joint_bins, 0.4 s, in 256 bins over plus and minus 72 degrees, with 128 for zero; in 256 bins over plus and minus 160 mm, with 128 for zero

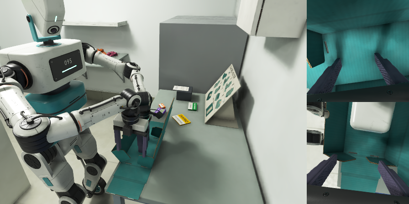R joints 75 31 -79 89 83 -92 -33, 477 -129 91, -6 6 -100, 100 -1 -6, 105. L joints 71 9 -86 73 72 -85 63, 487 9 15, 1 0 -100, -2 -100 0, 84. Torso joints 377. Base. Camera 728 -693 650, -23 85 -47, 97 26 0

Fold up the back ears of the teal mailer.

128 127 127 127 125 130 128 156 128 128 128 128 128 128 128 168 128 128 128 128
